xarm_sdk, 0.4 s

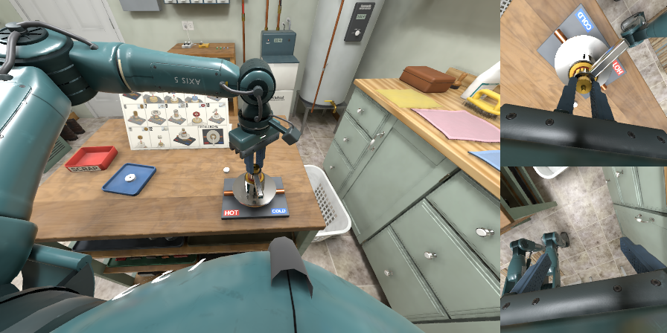R 311 -439 255, 0 0 -100, 0 -100 0, 110. L 418 54 153, 1 -1 -100, -76 65 -1, 23. Base. Head 10 46. Camera 109 13 470, 69 12 -72, 17 -99 0
right.set_servo_cartesian([311.4, -439.0, 255.1, -180.0, 0.0, 0.0])
right.set_gripper_position(850)
left.set_servo_cartesian([418.3, 53.8, 153.4, -179.2, 0.2, -130.6])
left.set_gripper_position(175)
base.move(0.0, 0.0, 0.0)
head.move(9.7, 45.7)

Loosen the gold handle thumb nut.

right.set_servo_cartesian([311.0, -438.3, 255.7, -180.0, 0.0, 0.0])
left.set_servo_cartesian([416.2, 55.0, 146.4, -180.3, 0.7, -87.3])
left.set_gripper_position(0)
